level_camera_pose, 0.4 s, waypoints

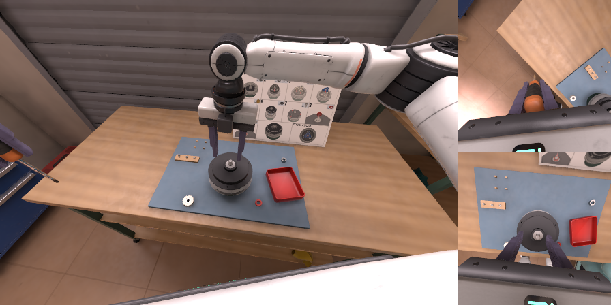R -5 350 301, -2 100 1, 98 2 -19, 62. L -445 238 201, 0 100 0, 67 0 74, 29. Base. Head -8 49. Camera 510, 0 75 66, 100 0 0
R499588325498600501598502481062 L389560300500600500567500574029 B500500500 E500500

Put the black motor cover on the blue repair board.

R501589323500600500599500487062 L389560300500600500567500574000
